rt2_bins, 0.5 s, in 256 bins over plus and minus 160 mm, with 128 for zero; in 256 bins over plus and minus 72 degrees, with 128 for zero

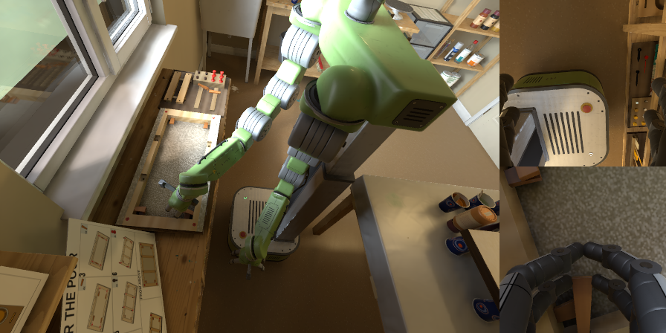R 459 221 819, 34 -11 -93, -29 -96 0, 0, tips 18 -5 146, 18 8 146, -18 16 147, -18 -18 147. L 148 349 572, 0 0 -100, 99 -11 0, 126, tips 18 74 147, 18 -74 147, -18 -74 147, -18 74 147. Base. Camera 278 571 1636, -9 -57 -82, -99 -5 14

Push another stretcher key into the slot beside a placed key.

0 122 129 128 128 128 128 255 128 128 128 128 128 128 128 128 128 128 128 128 128 128 128 128 128 128 0 128 128 128 128 128 128 128 128 128 128 128 128 128 128 128
